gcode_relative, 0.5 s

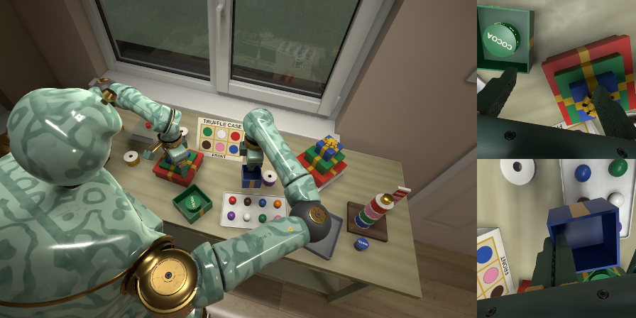R 526 -144 164, 0 1 -100, -79 -61 0, 1. L 384 69 145, -1 0 -100, 29 96 0, 89. Base. Camera 78 -370 853, 52 32 -79, 59 -81 6

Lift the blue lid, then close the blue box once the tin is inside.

T1 G91 G1 X0.0 Y0.0 Z0.0 A0.0 B0.0 C0.0 S0.0
T2 G91 G1 X53.0 Y54.7 Z-18.3 A0.5 B0.2 C28.4 S88.5
